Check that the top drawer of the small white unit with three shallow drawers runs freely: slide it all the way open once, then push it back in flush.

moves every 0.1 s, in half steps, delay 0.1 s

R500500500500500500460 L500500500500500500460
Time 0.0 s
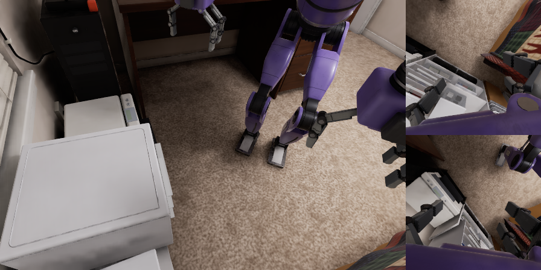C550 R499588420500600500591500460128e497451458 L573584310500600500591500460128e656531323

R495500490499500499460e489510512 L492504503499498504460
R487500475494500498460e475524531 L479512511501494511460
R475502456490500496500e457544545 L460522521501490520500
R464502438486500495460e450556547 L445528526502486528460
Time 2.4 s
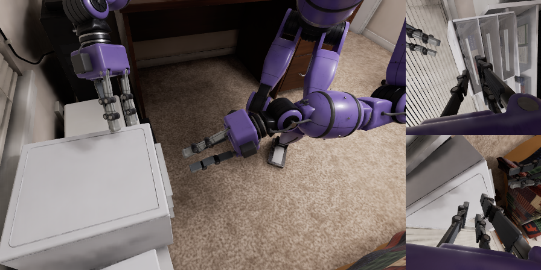C550 R455601341522577440586455474022e467536456 L500619332410535473533594510022e637597367

L500502500499500501500
R501500501
R500502500
R500510500 L488504495
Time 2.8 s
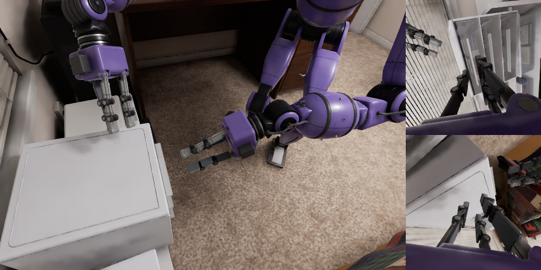C550 R455601341522577440586455475022e467536457 L500619332410534473533594510022e637598367

R500520500 L471510490
R499530499 L461516487
R500532497 L461518487
R501528499 L465514488
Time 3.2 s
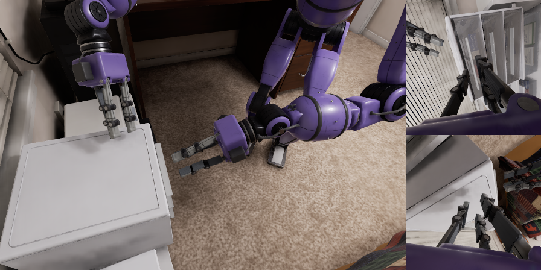C550 R455606340522577440586455475022e467540455 L492622329410534473533594510022e630596366

R500524500 L468510491
R500518500 L477510493
R500512500 L483506495500498500478
R501512499 L490506496
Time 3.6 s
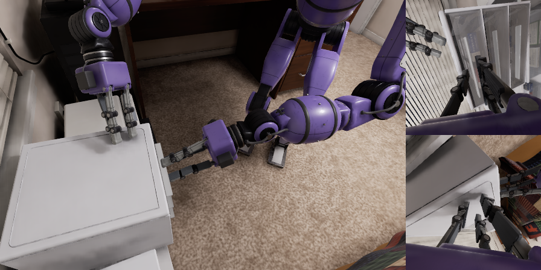C550 R455610340522577440586456475022e468542455 L487624328410534472532594510022e623594366

R503516500 L493506496
R504518498
hold
R506516500 L499504499
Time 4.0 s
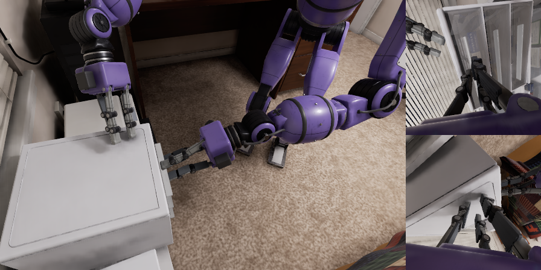C550 R454610340521577439586456475022e468543455 L486624327410534472532594510006e622594367

hold
hold
hold
L510504504
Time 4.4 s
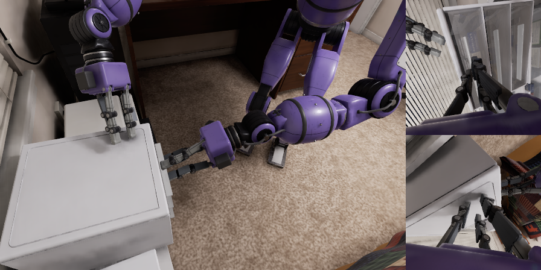C550 R454610340521577439586456475022e468543455 L486624327410533472532594510006e622594367

R506514500 L526504507
L545502513
L559502518
L574504522e578516505
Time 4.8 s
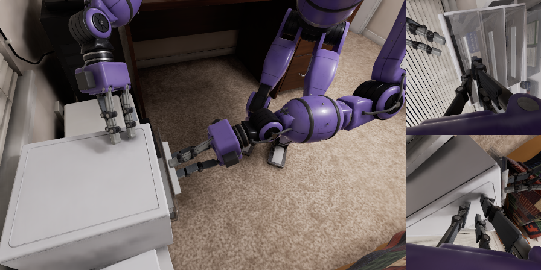C550 R454610340522577439586456475022e468543455 L494624330410533472532594510006e631598369

L584504526e588514509
L588504527e590512516
L588504527e590510518
L588504527e589506520
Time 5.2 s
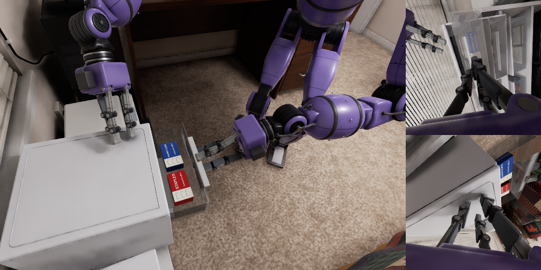C550 R454610340522577439586456475022e468543455 L513624336410533472532594510006e650601373

L589504526e591500521
L591504527e589494523
L588504527e586490523
L576502522e576486519
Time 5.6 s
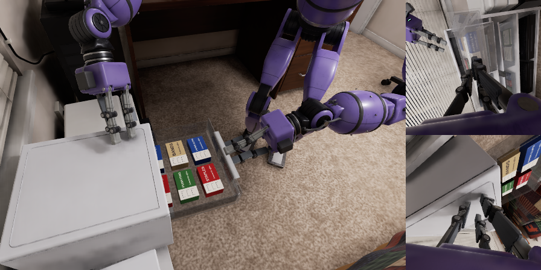C550 R454610340522577439586456475022e468543455 L532624342410533472532594510006e669601379

L562502517e563486516
L548502513e546488511
L535502509e533490508
L519502503e517492502
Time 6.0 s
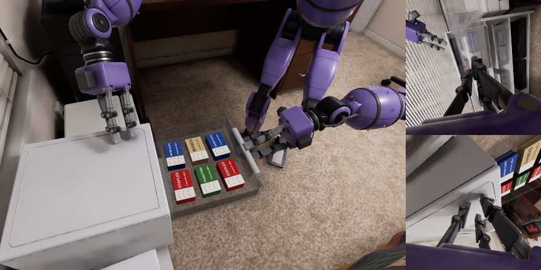C550 R454610341522577439586456475022e468543455 L543625345410533472532594510006e680599382

Le507496498
R500512500500500500497
R500512500501500501508
hold
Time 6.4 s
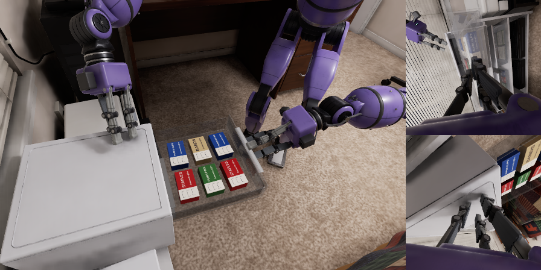C550 R455610340522576439586455475021e468543455 L543624345410533472532594510006e681598383

R499514501501500501510
hold
R500512500500500500497
R503510500500500500489 L500502500
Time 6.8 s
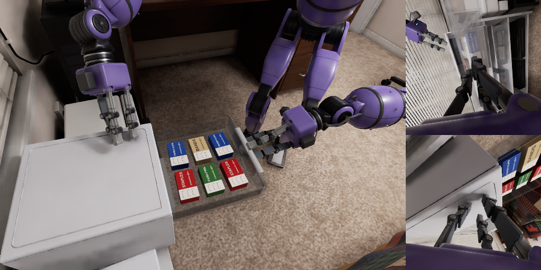C550 R455610340522576439586455475030e468543455 L544625345410533472532594510006e681598383

hold
hold
L478502494
R497512500502500504500 L457502486
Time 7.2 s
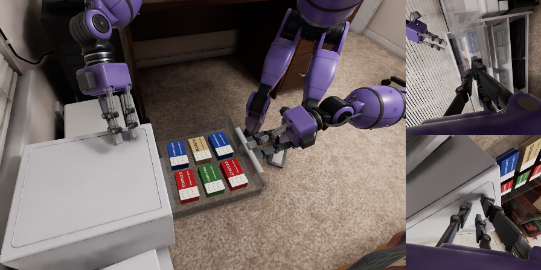C550 R455610340523576439585454475022e468543455 L542624345410533472532594510006e679599382

R496512502 L429504477
L410504472
L402504469
L402504469
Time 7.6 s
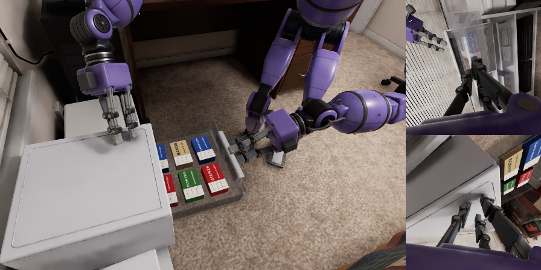C550 R455610340523576439585455475022e468543455 L525624339410533472532594510006e662602377

L402504469
L403504471e404488463
L403504471e406482465
L408504472e406478473
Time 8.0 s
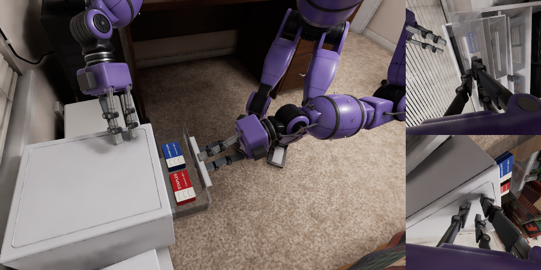C550 R455610340523576439585455475022e468543455 L504624333410533472532594510006e641600370

L424504478e422480482
L442504484e441482485
L457504489e455486490
L465504491e464488492
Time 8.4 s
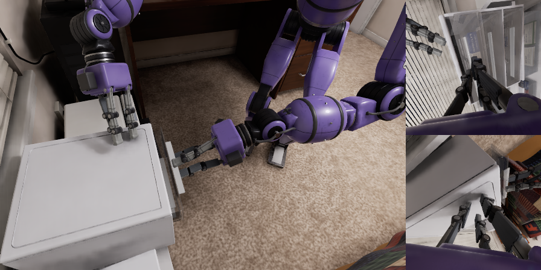C550 R455610340523576439585455475022e468543455 L491624329410533472532594510006e628596367

L474504493e473490495
L480504496e480492496
L484504497e483492495
L484504497e484494497
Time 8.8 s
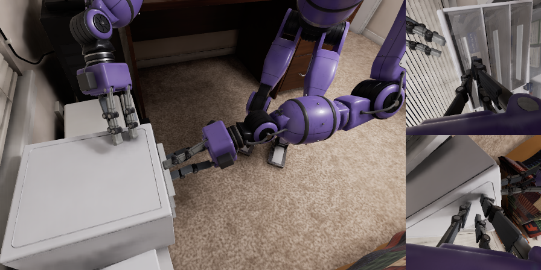C550 R455610340522576439585455475021e468543455 L487624328410533472532594510006e623594366

Le489494498
hold
L496504499
hold
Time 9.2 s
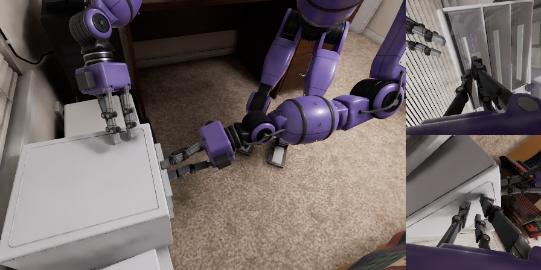C550 R454610340522576439586455474021e468543455 L486624327410533472532594510006e622593366

L496504499501500499516
R504512501 L496502499
R504510501 L496500499
R504508501 L497500500
R503506503 L500500500
R503502503 L500496500
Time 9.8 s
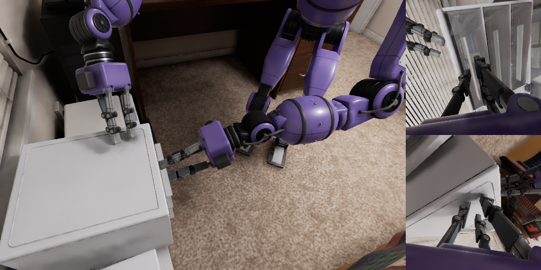C550 R454610340521577439586456474021e468543455 L486625327410534472532594510021e622593366

R503496503501500499529 L503496500500500500529
R502480504 L514494505
R499462507 L529492510
R494446519 L549488514
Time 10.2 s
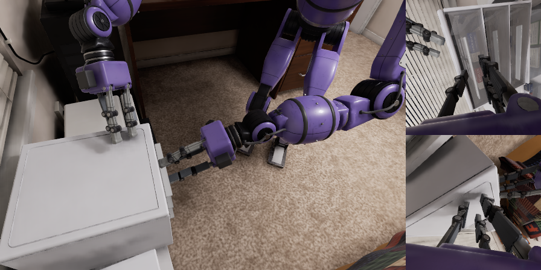C550 R455607341522577440586455474022e467540457 L488624328410534472533594510051e626595366

R488440532 L566480519
R483438544 L574472522
R482444548500498500500 L572468524
R484458542 L562470520
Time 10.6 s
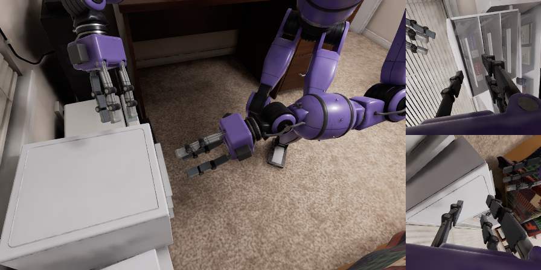C550 R452594349522577440586456474051e466528465 L502619333410534472533594510051e642598368

R489474533 L546476514
R493488517 L525488508
hold
hold
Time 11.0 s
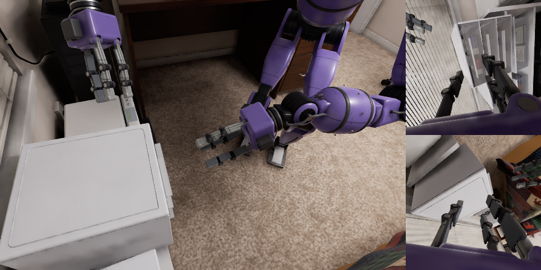C550 R450589354522577440586455475051e466524468 L510614335410534472533594510051e648599369

L499500499
hold
hold
hold
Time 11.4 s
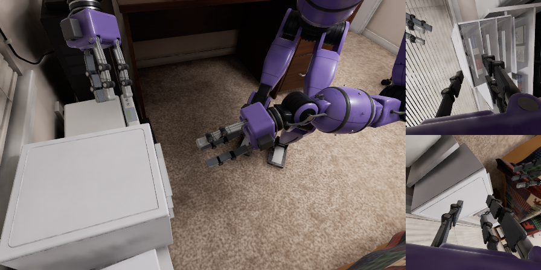C550 R450589354522577440586455475051e466524468 L510614335410534472532594510051e648599369

hold
hold
hold
hold
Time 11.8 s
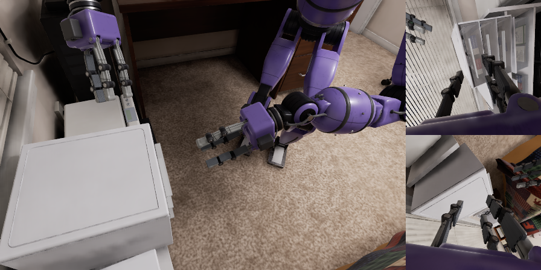C550 R450589354522577440586455475051e466524468 L510614335410534472532594510051e648599369

hold
hold
hold
hold
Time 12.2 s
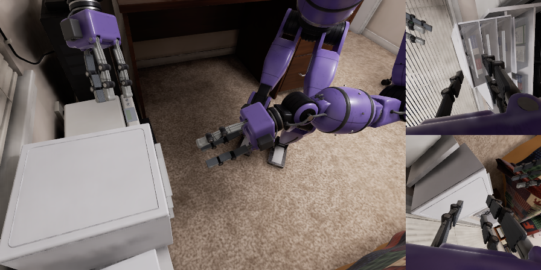C550 R450589354522577440586455475051e466524468 L510614335410534472532594510051e648599369

done
